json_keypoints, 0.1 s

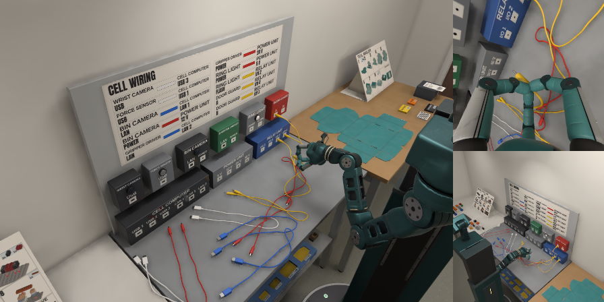R -123 -498 119, -3 -69 -72, 3 72 -69, 0, tips 0 -5 133, 9 5 137, -9 5 137. Base. Camera 860 3 976, -58 -54 -61, -69 72 1
{"arm": {"points": [-119.5, -414.3, 205.6, -123.6, -504.9, 126.3, -122.9, -490.1, 112.1], "thumb": [0.0, -5.2, 133.3], "index": [8.9, 5.1, 137.3], "middle": [-8.8, 5.1, 137.4]}, "base": [0.0, 0.0, 0.000]}

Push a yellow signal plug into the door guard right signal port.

{"arm": {"points": [-120.4, -413.9, 205.8, -124.3, -504.3, 126.3, -123.6, -489.9, 112.4], "thumb": [0.0, 3.8, 127.1], "index": [-7.2, -4.7, 121.9], "middle": [9.1, -4.9, 121.0]}, "base": [-54.5, 0.1, -0.005]}
